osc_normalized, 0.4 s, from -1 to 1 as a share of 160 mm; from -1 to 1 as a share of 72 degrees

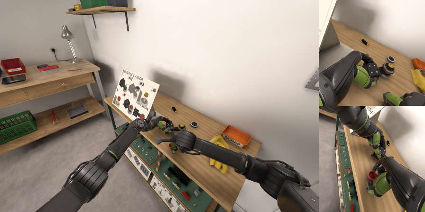R 537 -84 16, 6 6 -100, 100 2 6, 14, tips 17 26 107, 18 65 109, 7 44 63, -10 41 57, -21 41 52. L 660 -84 40, -9 -81 -57, -99 12 -1, 45, tips 15 -17 124, 23 -77 126, 7 -78 125, -10 -43 56, -22 -41 51. Base. Camera 113 -3 575, 82 -2 -57, -3 -100 0

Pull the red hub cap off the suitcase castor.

[-0.100, -0.188, 0.020, -0.170, -0.010, 0.126, 1.00, 0.000, 0.000, 0.000, 0.002, -0.007, -0.003, 0.000, 0.006, -0.002, -0.005, 0.005, -0.011, -0.002, 0.006, -0.005, 0.000, 0.000, 0.000, 0.000, 0.000, 0.000, 0.37, 0.000, 0.000, 0.000, 0.000, 0.000, 0.000, 0.000, 0.000, 0.000, 0.000, 0.000, 0.000, 0.000, 0.000, 0.000, 0.000, 0.000, 0.000]
